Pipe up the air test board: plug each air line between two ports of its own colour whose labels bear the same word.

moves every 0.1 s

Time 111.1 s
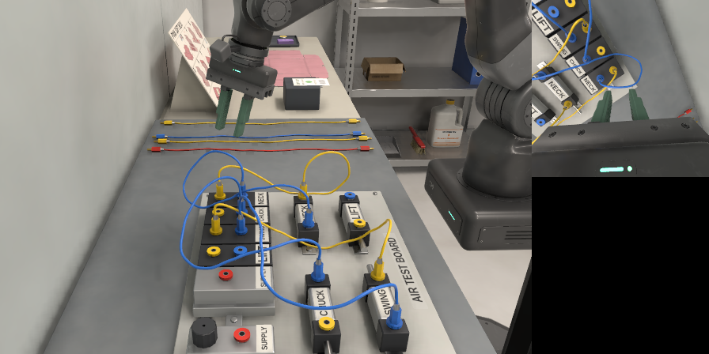C527 R481584461475596494412480544028e575479467

R467511553488515509500
R467513553488515509500
R468515552488516510500
R467516551489517511500
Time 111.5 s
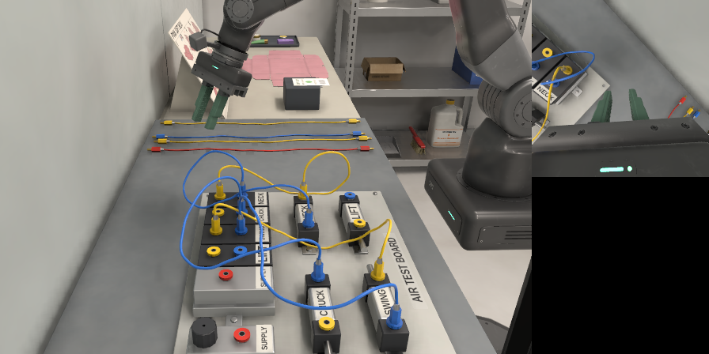C527 R466590484460590484428480566028e565484478

R467517551489517511500
R467519550489517511500
R467520549489517512500
R468521548489518512500
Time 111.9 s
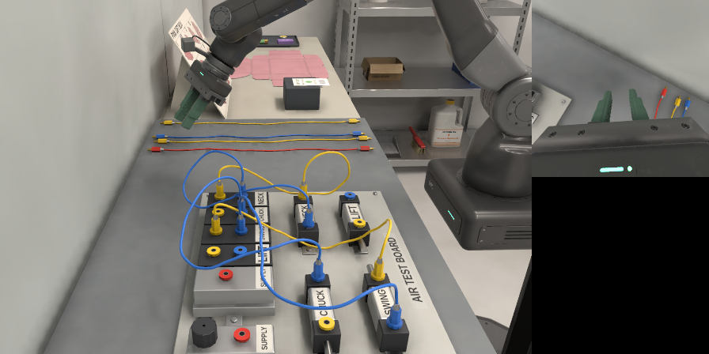C527 R451599506441579482451483585028e554492491

R468522548489519512500
R469523545489519512500
R471524540490519512500
R475523532492517510500
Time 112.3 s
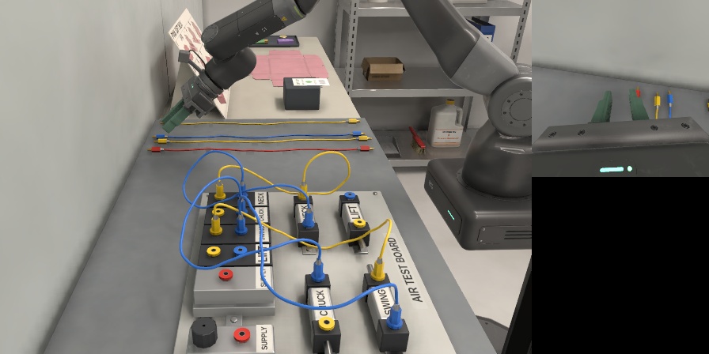C527 R438609526425565490480492598028e543505503

R480522523493514507500
R485519514494511505500
R491515507496508504500
R496509502
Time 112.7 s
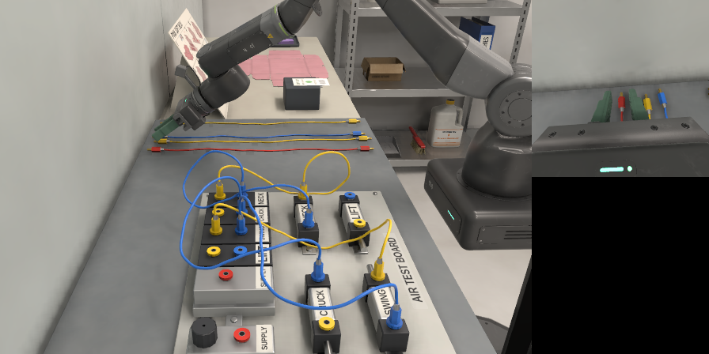C527 R431618533419558498497500600028e537514508

R499503500
R500499499
hold
R501499499500501500500
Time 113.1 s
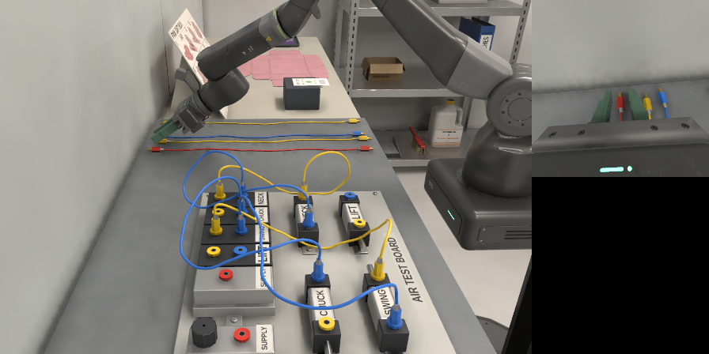C527 R430619534418558498498500600028e537516508

hold
hold
R501507498
R501515498
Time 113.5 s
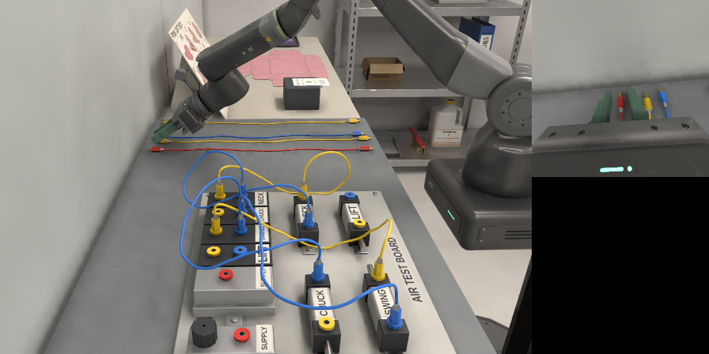C527 R430620533418558499499500600028e536516508

R501517499
R501513500500500501500
R501507499
R501503499500500500473
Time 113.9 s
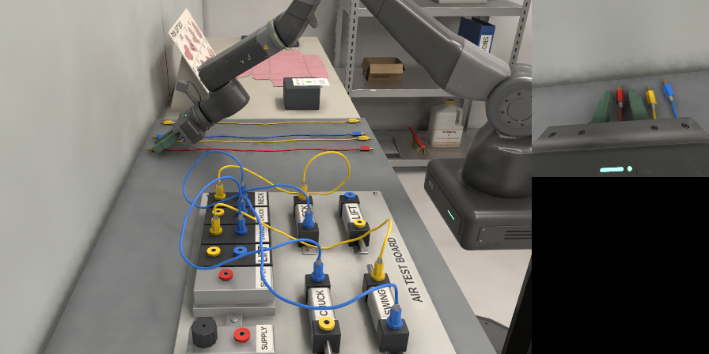C527 R430626533418557499499500600028e535520510

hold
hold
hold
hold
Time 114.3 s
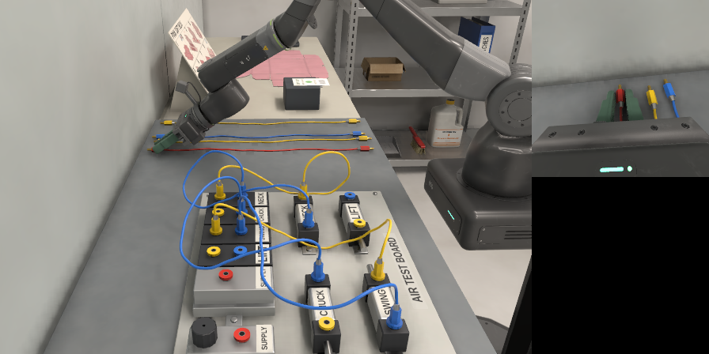C527 R430627533418558499499500600013e534520510

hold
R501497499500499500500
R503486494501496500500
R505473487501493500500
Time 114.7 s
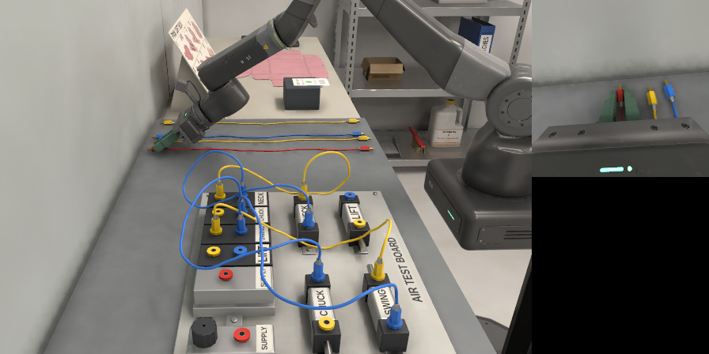C527 R430625533418558497496499600013e535519510

R509463474503487497500
R513459462505481493500
R515458452507478490500
R517461448508478488500
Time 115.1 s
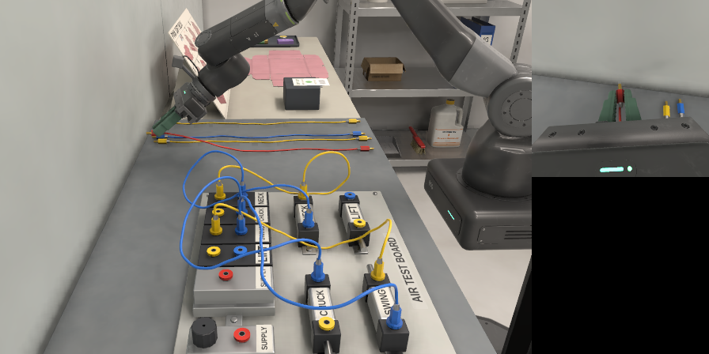C527 R435608518426565482471494596013e542506501

R517464445509479487500
R517465444509480486500
R517468443510482486500
R517470442511483487500
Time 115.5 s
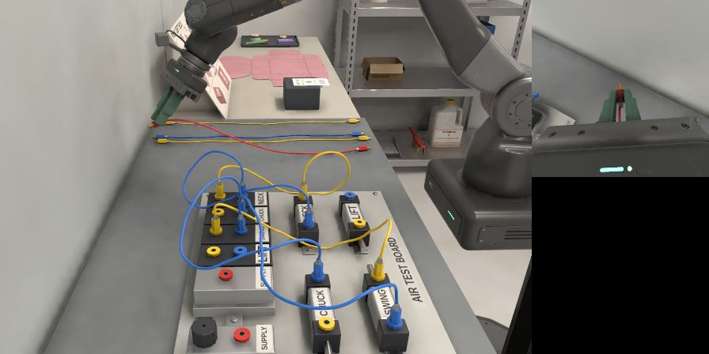C527 R442593494448581473443491582013e549496487

R517472441512484487500
R517475441513485487500
R517479440514486488500
R517481439514486489500
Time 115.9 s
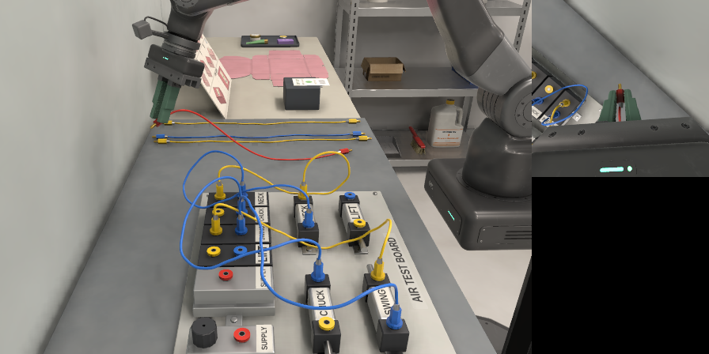C527 R449583469470593481424489565013e553492472

R517484439514487490500
R517488439514488491500
R518492439514489491500
R518495439515489492500
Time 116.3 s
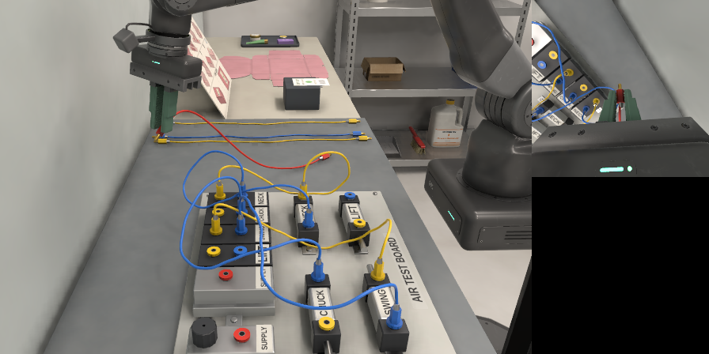C527 R457577442486599498413488547013e554495456

R518499440515489493500
R519503440515489494500
R520508441516489495500
R521512443517489495500
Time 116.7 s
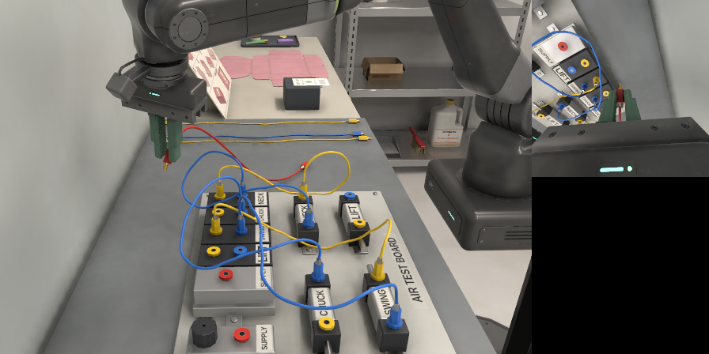C527 R465579416493598520405488529013e553504437

R524520447517489495500
R527527454517490494500
R529533466517492493500
R529537479516494492500
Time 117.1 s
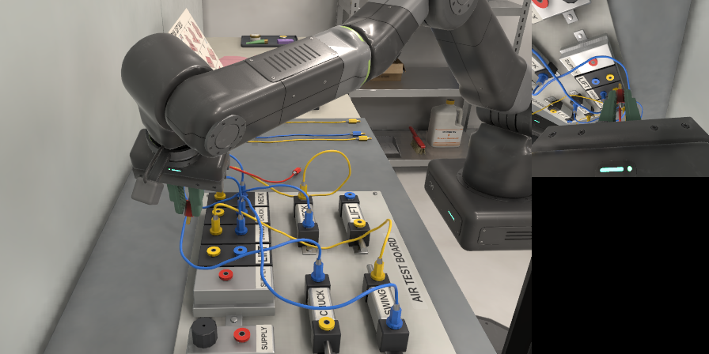C527 R476590396497590544401491512013e554518418

R526535491512497493500
R522530498509499494500
R516521502505500495500
R511514502502500497500
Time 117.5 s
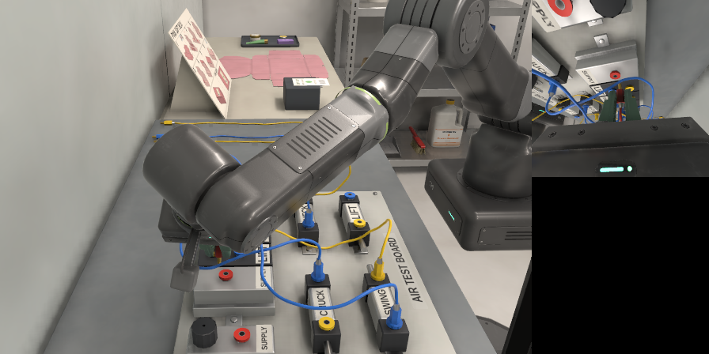C527 R485603393504582557400499508013e554527411

R506506502
hold
R500499500500500500500
hold
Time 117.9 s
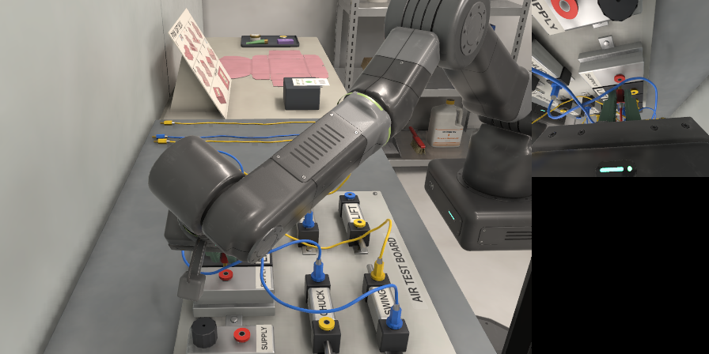C527 R486605393504582557400500508013e554527410

R501499501
hold
R501499501501500500500
R501499501506500499500
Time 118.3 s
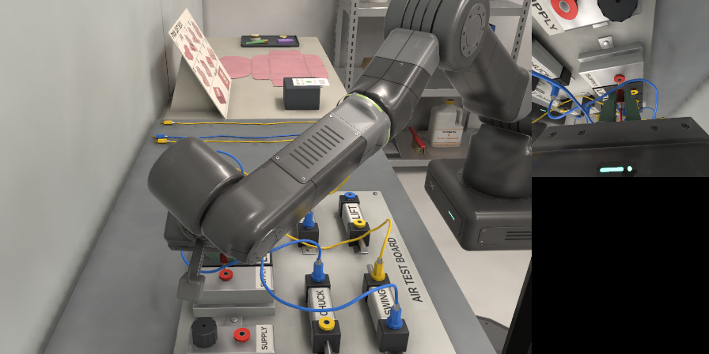C527 R486605393504582558400500508013e554527410

R501500502511500499500
R501500502513500499500
R502500502512500499500
R502503501507500499500
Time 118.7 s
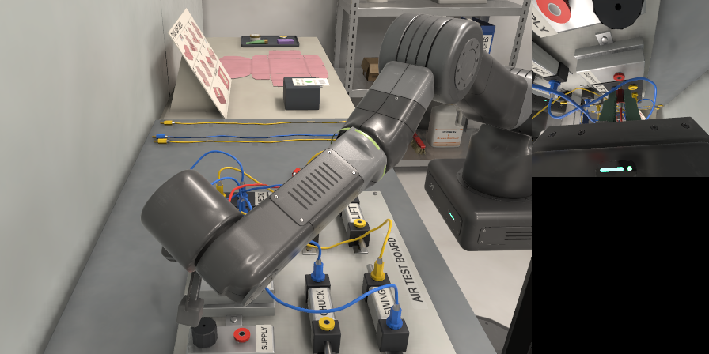C527 R486606393506571570400500508013e553537405

R501506501
R501505501
R501503501
R501503501
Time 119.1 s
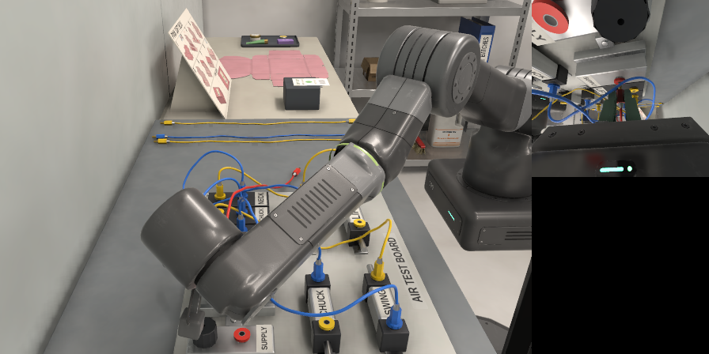C527 R486608393506569572400501508013e552540405

R501505501
R501507501
R501510501
R501513501
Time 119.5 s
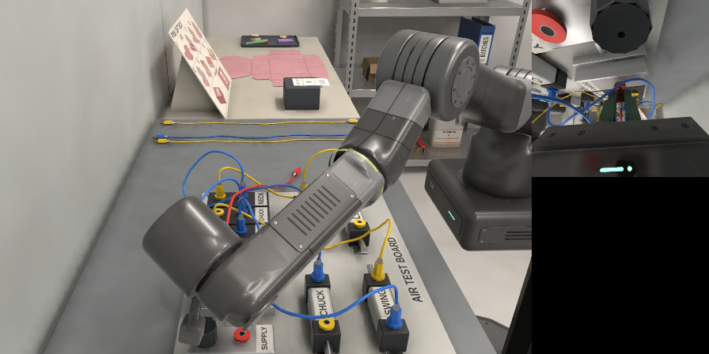C527 R486610393506569572400500508013e552542404

R501515501
R501512501
hold
hold
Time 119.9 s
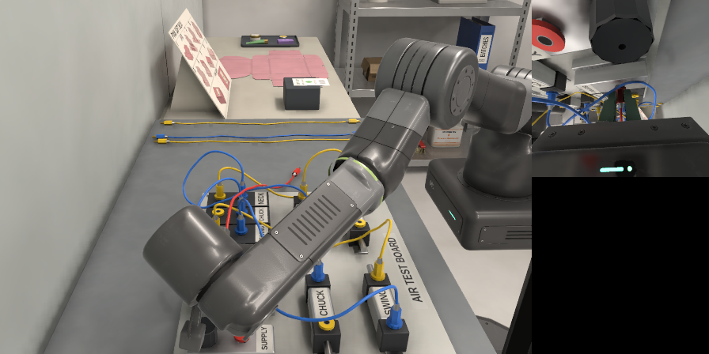C527 R486611393506568573400500508013e552544403

R501505501
R501500501
R501498501
hold
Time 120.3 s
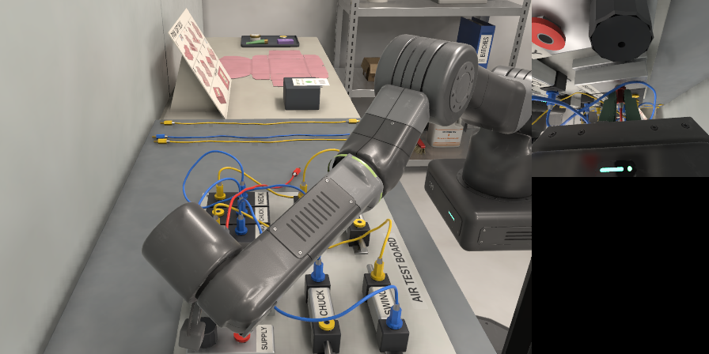C527 R486611393506569572400501508013e552543404

hold
R501498501500500500515
hold
hold
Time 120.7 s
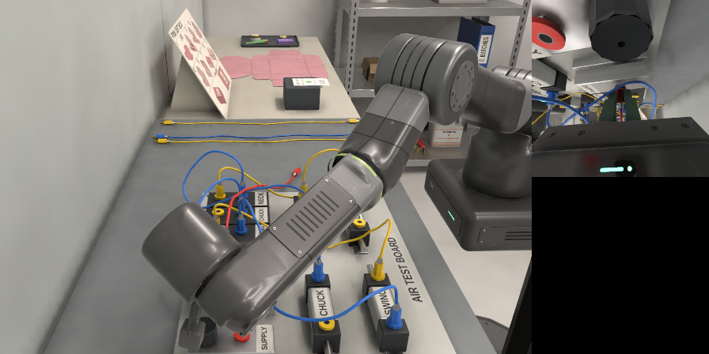C527 R486611393506569572400501508013e552542404

hold
hold
hold
R501495497496500500500
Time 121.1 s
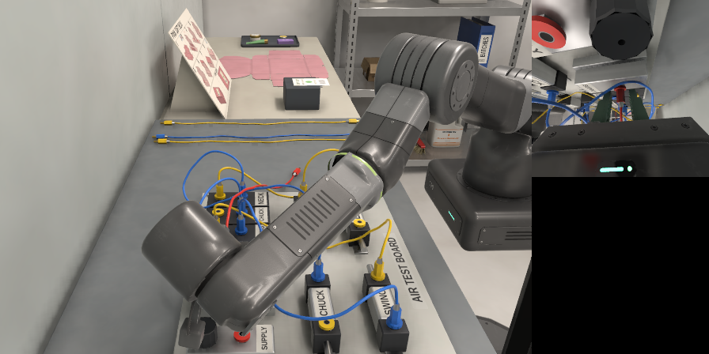C527 R486611393506569572400501508027e552542404

R500488491489501500500
R500474489482499497500
R499458492476495493500
R500446497475490490500
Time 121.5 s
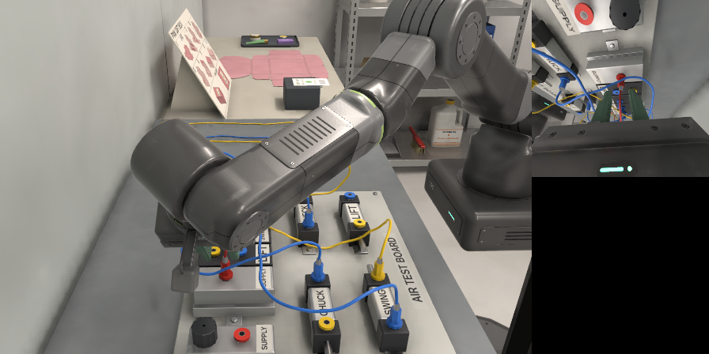C527 R485598389509586550400510502028e554529410

R501440503478483488500
R500442512483477488500
R497446526486474488500
R495458540489472488500
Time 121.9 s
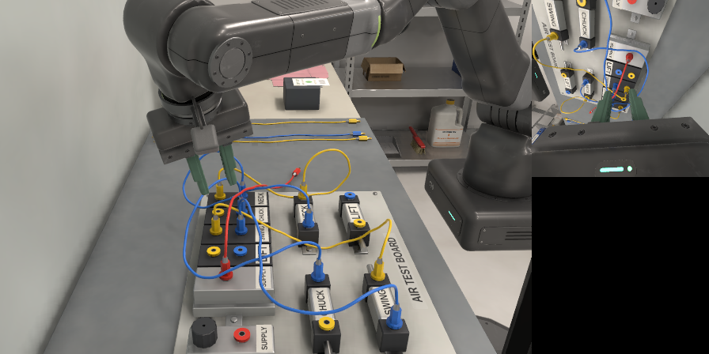C527 R484574396512594531410523464028e557511422

R495471553491472487500
R500487560494473485500
R505499562495474484500
R510509561496474483500
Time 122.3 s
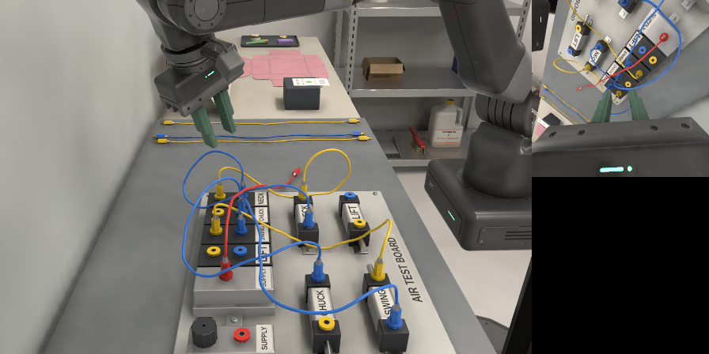C527 R485570422521593529438535430028e557500437

R514515560497474482500
R518520558498474482500
R521523556498475482500
R523524555497475482500
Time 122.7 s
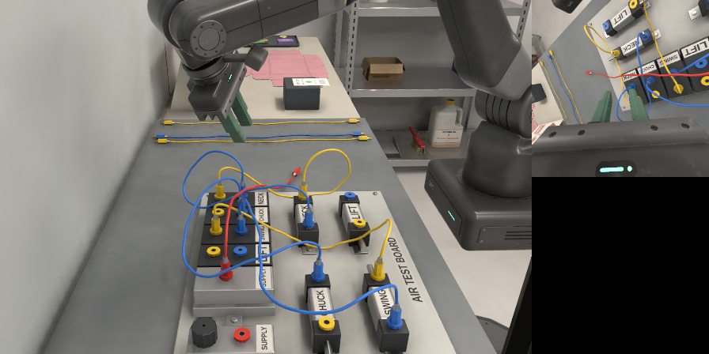C527 R492579446534587535479544412028e556496447

R523525554497475482500
R524526553498474482500
R525526552498474481500
R525527551498473481500
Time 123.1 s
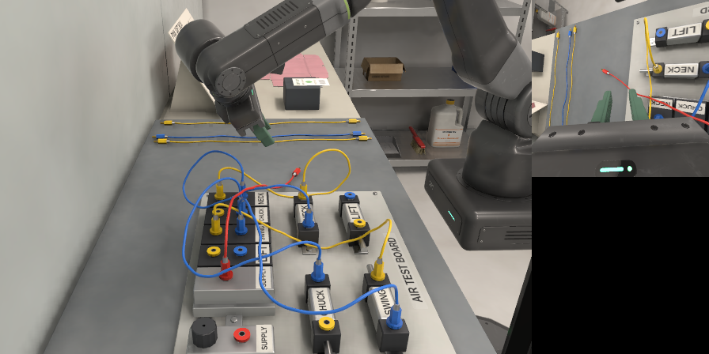C527 R502591469541578547526539412028e555495453

R524528550498473480500
R523529548499473480500
R522530546499472480500
R520530541499473480500
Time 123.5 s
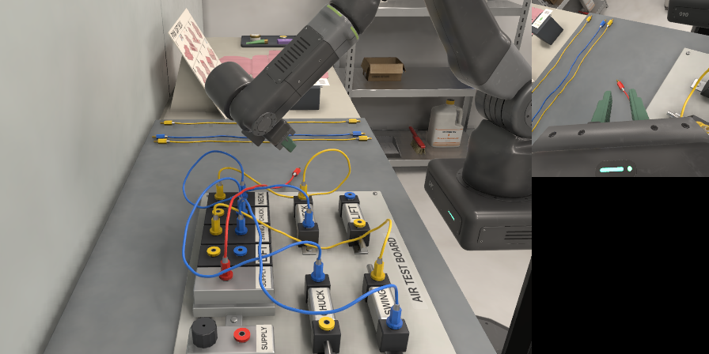C527 R512604489541567562568522431028e551497457

R517528535499476482500
R513526528499480484500
R510524522500483487500
R507520515500487491500
